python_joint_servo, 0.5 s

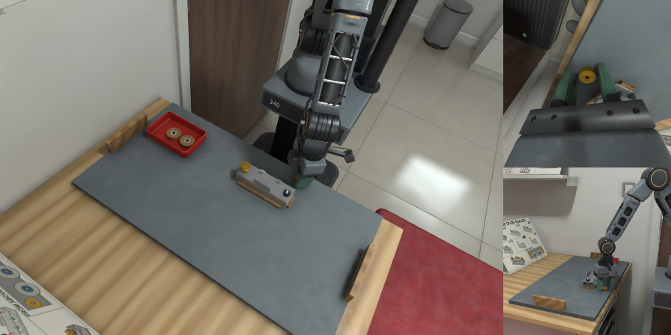R joints -24 26 126 0 28 73, 390 150 41, 1 0 -100, 74 67 1, 37. Torso joints 461. Camera 948 244 726, -57 -25 -78, -52 84 12
arm.servo_j([-0.427, 0.461, 2.192, -0.006, 0.483, 1.271])
arm.gripper.move(0.037)
torso.move(0.461)

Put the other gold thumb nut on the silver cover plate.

arm.servo_j([-0.425, 0.491, 2.189, -0.006, 0.455, 1.270])
arm.gripper.move(0.000)
